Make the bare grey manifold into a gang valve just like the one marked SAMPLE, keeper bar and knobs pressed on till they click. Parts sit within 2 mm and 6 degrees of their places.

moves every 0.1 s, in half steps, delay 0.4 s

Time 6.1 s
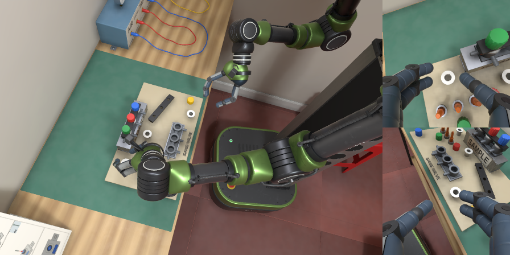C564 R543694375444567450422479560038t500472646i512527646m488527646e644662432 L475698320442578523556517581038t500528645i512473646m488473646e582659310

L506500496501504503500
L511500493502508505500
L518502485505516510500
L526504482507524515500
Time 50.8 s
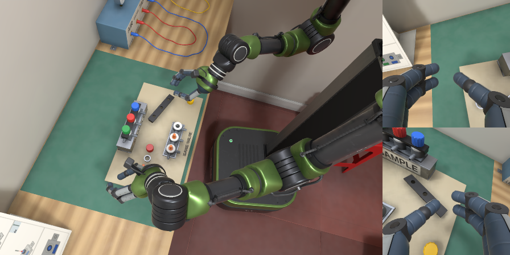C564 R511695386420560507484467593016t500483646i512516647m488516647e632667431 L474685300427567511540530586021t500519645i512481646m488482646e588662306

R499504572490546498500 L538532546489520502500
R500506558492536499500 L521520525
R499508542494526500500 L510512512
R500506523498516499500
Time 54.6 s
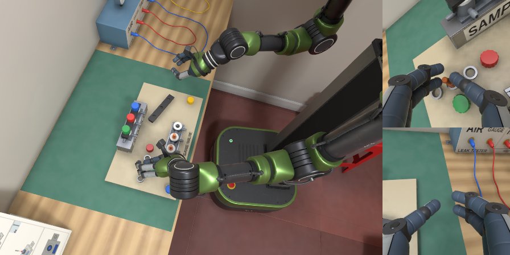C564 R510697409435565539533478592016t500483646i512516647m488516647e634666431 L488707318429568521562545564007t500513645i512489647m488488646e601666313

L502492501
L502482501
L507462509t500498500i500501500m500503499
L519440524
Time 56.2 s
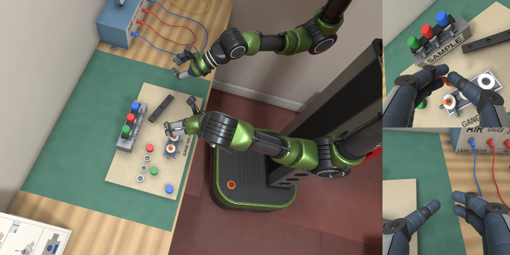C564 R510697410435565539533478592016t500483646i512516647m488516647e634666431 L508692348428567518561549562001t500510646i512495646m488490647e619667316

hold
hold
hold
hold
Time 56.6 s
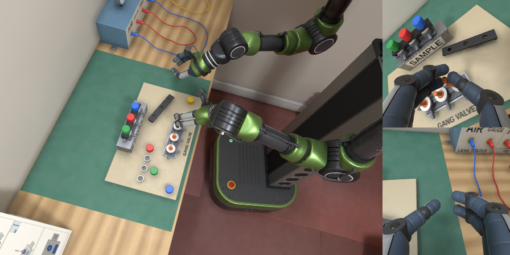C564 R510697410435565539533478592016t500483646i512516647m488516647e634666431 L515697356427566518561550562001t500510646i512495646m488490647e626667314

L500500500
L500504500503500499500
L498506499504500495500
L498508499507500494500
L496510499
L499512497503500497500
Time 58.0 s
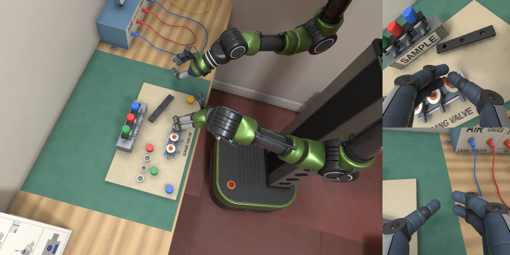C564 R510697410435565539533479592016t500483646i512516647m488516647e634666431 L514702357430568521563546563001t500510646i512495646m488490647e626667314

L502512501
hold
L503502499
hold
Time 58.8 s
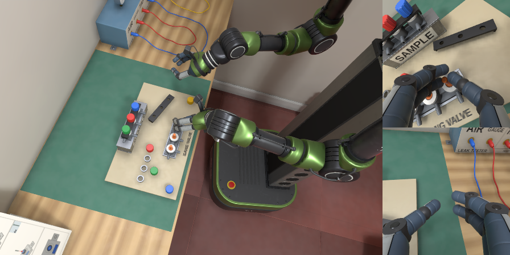C564 R510697410435565539533478592016t500483646i512516647m488516647e634666431 L514706357430568521563546563001t500510646i512495646m488490647e626667314

Rt500458503i500542503m500541503
Rt500436494i500560496m500568492
Rt500437484i500571479m500567482
Rt500452477m500546480
Rt500473483i500529483m500525484
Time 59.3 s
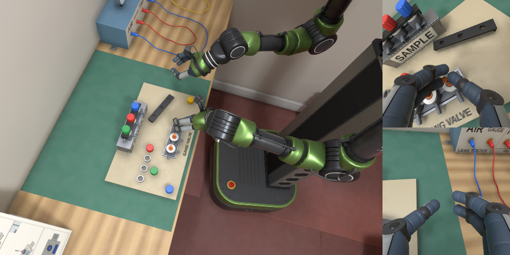C564 R510697410435565539533478592022t500480646i512519647m488519648e634666431 L514706356430568521563546563001t500510646i512495646m488490647e626667314

hold
hold
Rt500504502i500496502m500496502 Lm500502499
Rt500513509i500487508m500487508 Lt500499500m500501500
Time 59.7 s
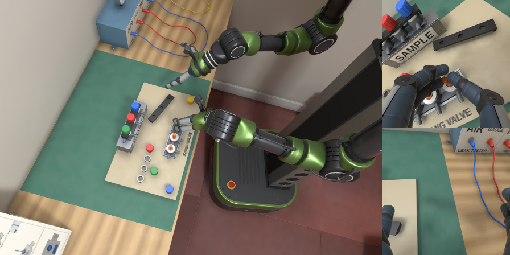C564 R510697410435565539533478592126t500409636i512591636m488591637e634666431 L514706356430568521563546563001t500510646i512495646m488490647e626667314

Rm500487508 Lt500501500i500499500m500499500
Rt500510507i500488508m500488508 Lt500502500i500497500m500498500
Rt500509506i500490507m500494504 Lt500504500i500496500m500496500
Rt500507505i500494504m500495504 Lt500505500i500495500m500495500
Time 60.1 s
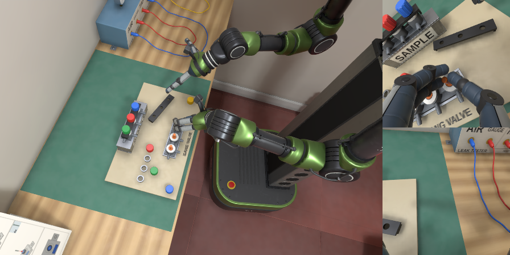C564 R510697410435565539533478592126t500398628i512601630m488600630e634666431 L514706356430568521563546563001t500510646i512495646m488490647e626667314

Rt500506504i500494503m500495503 Lt500505500i500491501m500495500
Rt500503501i500497501m500498501
Rt500503501i500497502m500498501
Rt500502501i500501499 Li500497500
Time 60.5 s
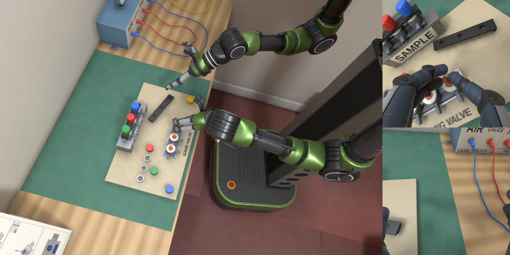C564 R510697410435565539533478592126t500411637i512587639m488586639e634666431 L514706356430568521563546563005t500512646i512493646m488488647e626667314

Rt500502502i500501500m500499501
hold
hold
Rt500499499i500498501
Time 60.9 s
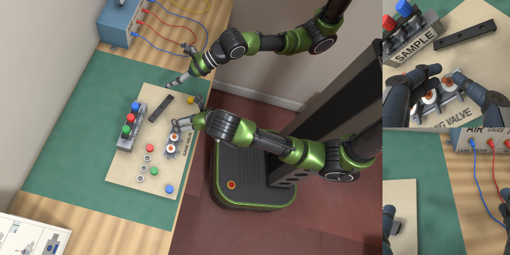C564 R510697410435565539533478592126t500418641i512581642m488582641e634666431 L514706356430568521563546563016t500517646i512485647m488483647e626667314

hold
Rm500499500
hold
hold
L502496501
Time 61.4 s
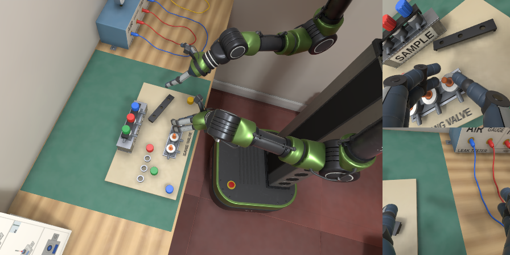C564 R510697410435565539533478592126t500419642i512582642m488582642e634666431 L514706356430568521563546563017t500517646i512484646m488483647e626667314

L502488501
L501474498
L494452487503498499500
R503498499 L484434468504494500500
R500500487497502501500 L467432441510486497500
R496500471497504501500 L451440414514482497500
R489504438494508504500 L439450394517476496500
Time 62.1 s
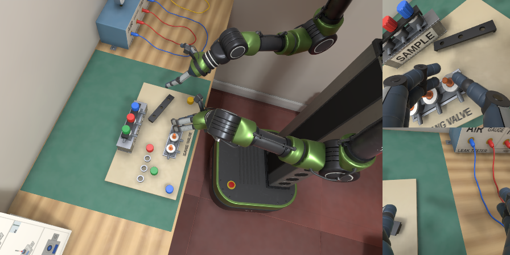C564 R510697410435565539533478592126t500418641i512581642m488581642e634666431 L514704356430568521563546563017t500517646i512484646m488483647e626667314

R483508408492512505500 L434460384517474494500
R476512380488516508500 L433464381519474494500
R473514366486520510500 L432468379519472494500
R472516364486520510500 L432470379518472496500
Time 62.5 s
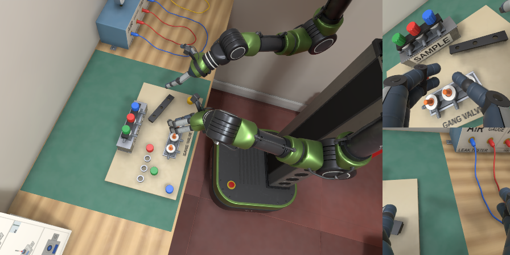C564 R510697408435565539534479592126t500418641i512581642m488581642e633666431 L510695349429568520560542568017t500517646i512484646m488483647e623667315

R471518372486518510500 L432474379517472496500
R476520399487514506500 L436480385517476496500
R481520431490510505500 L443484396514478497500
R491514462 L455492419510484497500
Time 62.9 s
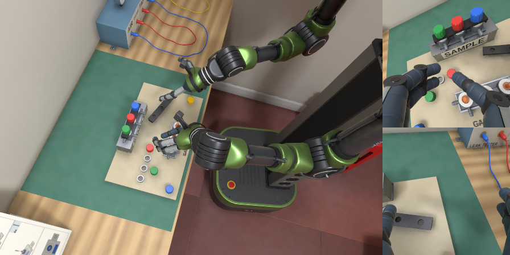C564 R506699393436565541542485589126t500418641i512581642m488581642e624667428 L499689331429568518551532580017t500517646i512484646m488483647e613667316

L470498444507488498500
L483502470
hold
hold
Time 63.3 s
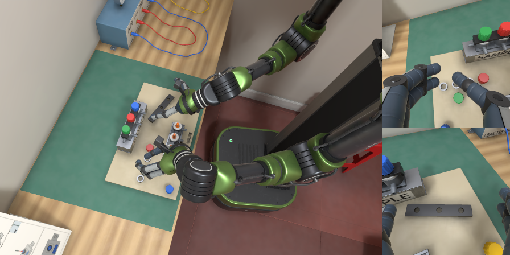C564 R502702375437565543551492586126t500418641i512581642m488581642e614667420 L489686313429569515540523588017t500517646i512484646m488483647e602666312

hold
L502498501
hold
R501500503 Lt500504500i500496500m500497500
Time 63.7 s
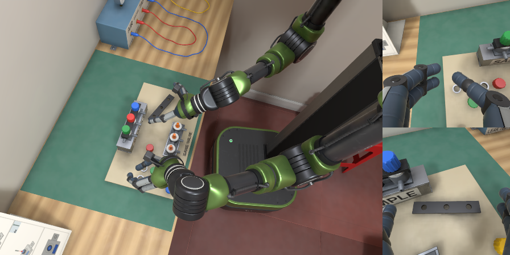C564 R501703373437565542551494586126t500418641i512581642m488581642e613667419 L485686305429569513536520591017t500517646i512484646m488483647e597665310

R495514507 Lt500509500i500491500m500491500
R487530512
R484544513
R487550512
R493542508
R499532504
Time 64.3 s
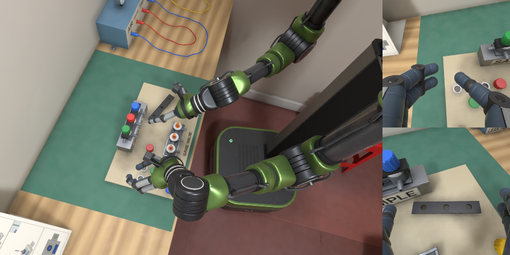C564 R501704373437565542551494586126t500418641i512581642m488581642e613667419 L485686305429569513536520591027t500523646i512478647m488479647e597665310

hold
hold
R502502501
hold
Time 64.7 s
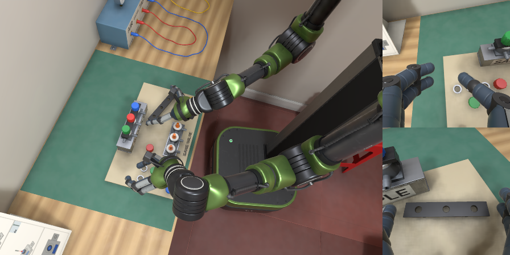C564 R499711375437565542551494586126t500418641i512581642m488581642e611666419 L485686305429569513536520591035t500526646i512475647m488474647e597665310

hold
hold
Rt500507504i500493504m500494504
Rt500510504i500489504m500491504
Rt500510504i500490504m500490504
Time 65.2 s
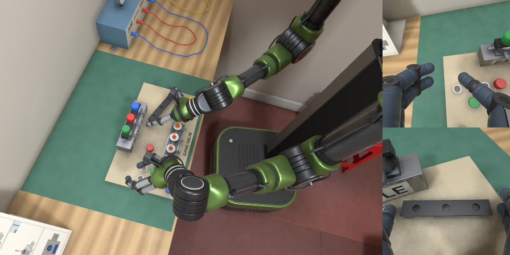C564 R499713375437565542551494586126t500418641i512581642m488581642e611666419 L485686305429569513536520591035t500526646i512475647m488474647e597665310

Rt500505502i500496502m500495502
Rt500508502i500495502m500493502
Rt500511503i500493502m500491503
R502494501i500493502m500490503
R502484501i500494502m500488504
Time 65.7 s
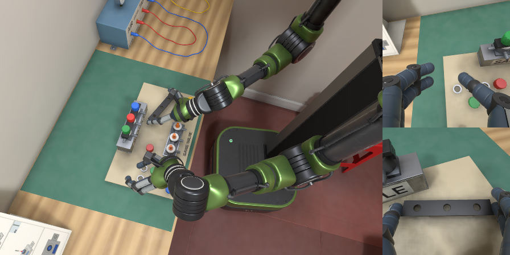C564 R499713375437565542551494586126t500426645i512571646m488573646e611666419 L485686305429569513536520591035t500526646i512475647m488474647e597665310

R507468492500494500500i500497501m500487504
R514450473500488500500
R525438450500480500500
R534430425500474500500
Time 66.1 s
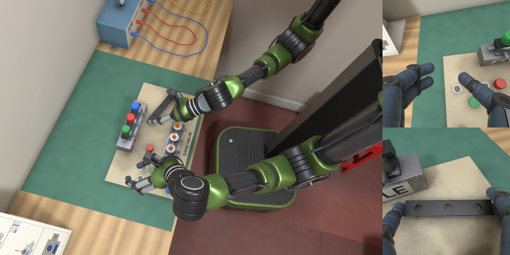C564 R499713375437565542551494586123t500430646i512565649m488574645e611666419 L485686305429569513536520591035t500526646i512475647m488474647e597665310

R543434407500468500500
R547440396500464500500
R548456394500466500500
R546476400500468500500
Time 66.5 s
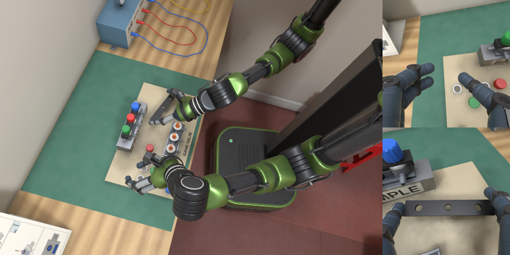C564 R501705370434565538546494589122t500430646i512563649m488574646e612666419 L485686305429569513536520591035t500526646i512475647m488474647e597665310

R538498420500474500500
R526514448500482500500
R514518473
R506514489
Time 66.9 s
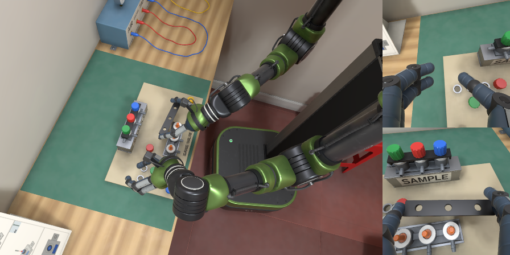C564 R507697354429565526529494596122t500430646i512563649m488574646e613666418 L485686305429569513536520591035t500526646i512475647m488474647e597665310

R503506497498496499500
hold
hold
hold
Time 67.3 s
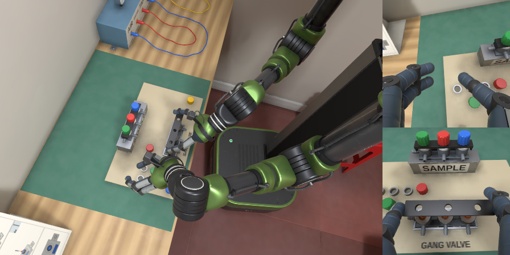C564 R511698345426565519520493598122t500430646i512563649m488574646e613666417 L485686305429569513536520591035t500526646i512475647m488474647e597665310

hold
R501500503
R502504501t500507502m500486504
R502508501
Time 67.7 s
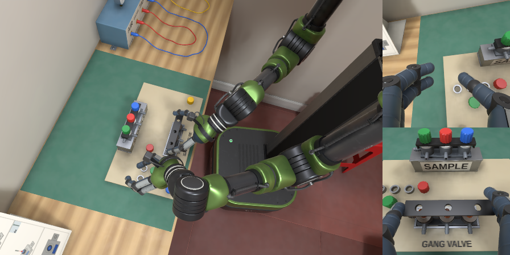C564 R511699345426565518518494598122t500430646i512563649m488574646e613666417 L485686305429569513536520591035t500526646i512475647m488474647e597665310

R503510499
R503510499
R501510498498500499500
R503510499
R502512501
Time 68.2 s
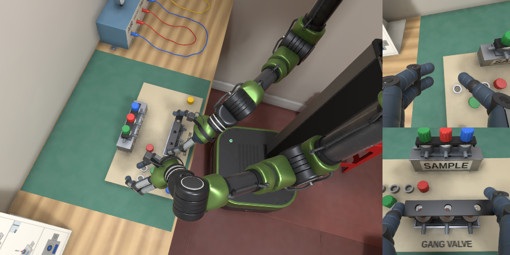C564 R511700345426565518518494598122t500429646i512563649m488574646e613666417 L485686305429569513536520591035t500526646i512475647m488474647e597665310

R502512501
R502514501
R502514501
R502514501
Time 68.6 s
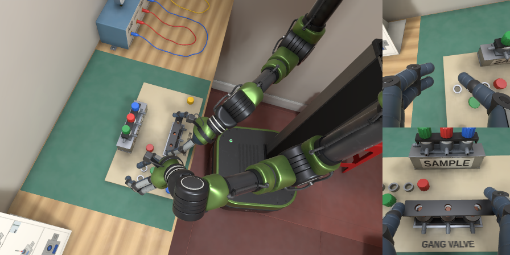C564 R511702344427566517518494598122t500429646i512563649m488574646e613666417 L485686305429569513536520591035t500526646i512475647m488474647e597665310

R502514501
R502514501
R502514501
R502514501
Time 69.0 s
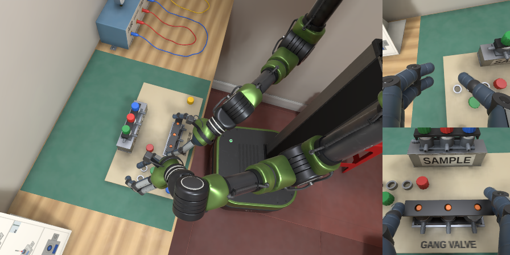C564 R511704344427566517518495598122t500429646i512563649m488574646e613666417 L485686305429569513536520591035t500526646i512475647m488474647e597665310

R503510503
R503506503
hold
hold
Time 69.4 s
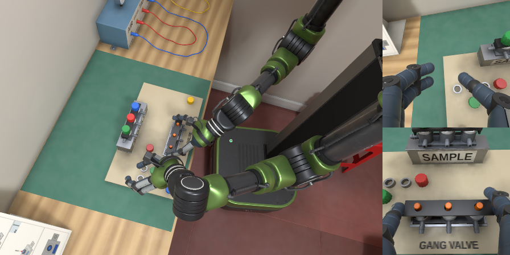C564 R511707344427566517518495598122t500429646i512563649m488574646e613666416 L485686305429569513536520591035t500526646i512475647m488474647e597665310

hold
Rt500504501m500493502
Rt500501500m500501500
Rt500499500i500502500m500502500
Rt500497501i500503501m500503500
Rt500496500i500505500m500503499
Rt500493497i500509497m500505497
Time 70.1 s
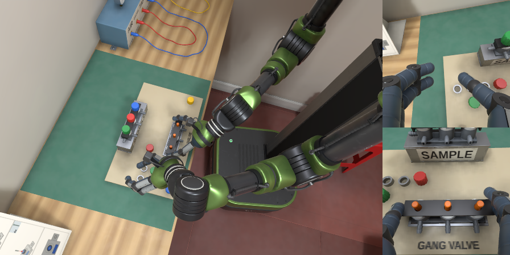C564 R511708344427566517518495598123t500428645i512563649m488575645e613666417 L485686305429569513536520591035t500526646i512475647m488474647e597665310

Ri500509495m500503498
Rt500496498i500509496m500501500
Ri500506497
Ri500504498
Rm500499500
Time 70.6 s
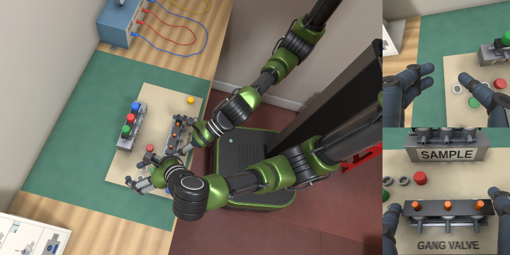C564 R511708344427566517518495598126t500423644i512570648m488579644e613666417 L485686305429569513536520591035t500526646i512475647m488474647e597665310

Ri500502499
R502492501
R502478501
R502460507502494501500
R504444518502486501500
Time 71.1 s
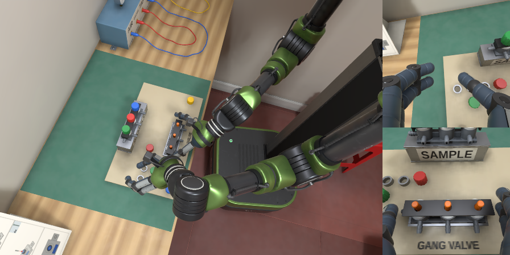C564 R511708344427566517518495598126t500420643i512578644m488579644e613666417 L485686305429569513536520591035t500526646i512475647m488474647e597665310

R507444539504474501500 L504494506
R509454561505464504500 L510488512
R511466574507456505500 L521488529
R511476579507452505500 L538492553500502500500
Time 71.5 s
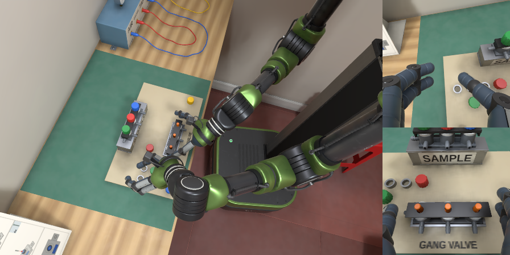C564 R511704344426566517517494598126t500420643i512579644m488579644e613666417 L485686305429569513536520591035t500526646i512475647m488474647e597665310

R511480579507448505500 L555502576
R510484576507448505500 L568512593502502501500
R511486574506448507500 L575524603503502499500
R511488574506448507500 L577532608503504499500
